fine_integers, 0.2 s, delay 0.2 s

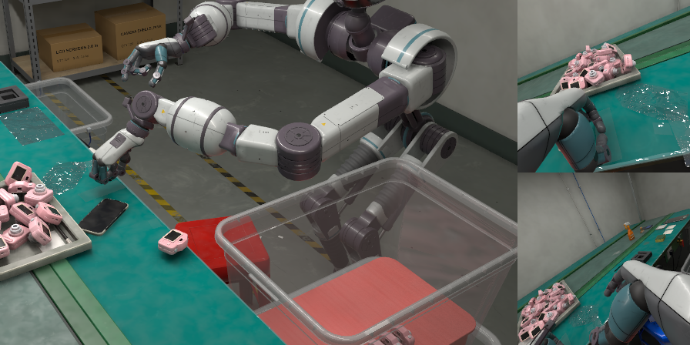R 694 -371 225, 69 47 -55, 57 -82 0, 46, tips 21 13 154, 22 103 155, 8 54 93. L 897 -189 25, 4 -16 -99, -98 -21 0, 0, tips 24 -45 134, 27 -68 136, 9 -54 85. Camera 1595 1390 1114, -53 -67 -52, -80 59 5
69377,-37075,22549,-24289,-7589,-13064,4581,2139,1259,15351,2151,10324,15460,837,5436,9274,89674,-18924,2495,23579,-19083,1981,0,2387,-4501,13359,2734,-6801,13571,886,-5449,8472

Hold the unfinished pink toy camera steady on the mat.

69386,-37058,22524,-24292,-7589,-13062,4577,2081,1232,15352,2156,10364,15462,837,5364,9280,89675,-18931,3400,23576,-19087,1966,0,2416,-4739,13211,2730,-6681,13438,882,-5451,8461
